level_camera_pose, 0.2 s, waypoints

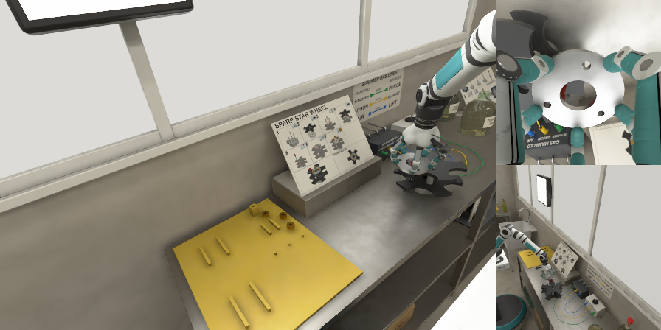R 517 497 770, 4 98 20, -68 -12 72, 91, tips 0 -54 146, 53 -17 146, 33 42 146, -32 42 146, -50 -18 146. Base. Camera 1489, -8 48 87, 99 16 0
R629624443504598520432488572091t500500500i500500500m500500500r500500500l500500500 B500500500

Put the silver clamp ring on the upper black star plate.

R641623450503599513438492578076t500527493i455515483m472464482r527464483l543515482
